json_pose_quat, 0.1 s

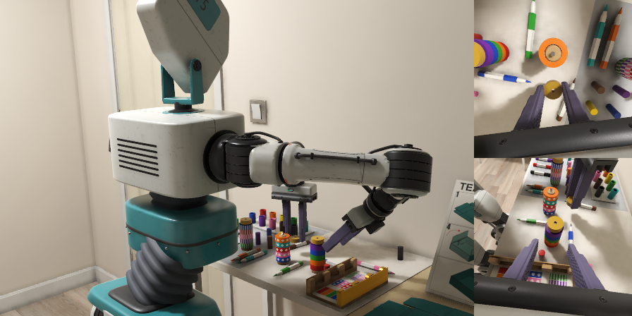R 415 -183 100, 0 71 -71, 100 0 0, 58. L 462 4 61, 1 -1 -100, -31 95 -1, 35. Base. Camera -676 -1018 618, 65 73 -20, 74 -67 -4
{"right": {"position": [0.415, -0.183, 0.100], "rotation": [0.270, -0.654, -0.652, -0.271], "gripper": 0.058}, "left": {"position": [0.462, 0.004, 0.061], "rotation": [0.003, -0.159, 0.987, -0.004], "gripper": 0.035}, "base": [0.000, 0.000, 0.000]}

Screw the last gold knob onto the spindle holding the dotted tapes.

{"right": {"rotation": [0.269, -0.655, -0.653, -0.270]}, "left": {"position": [0.450, 0.002, 0.107], "rotation": [0.001, -0.198, 0.980, -0.002], "gripper": 0.024}}
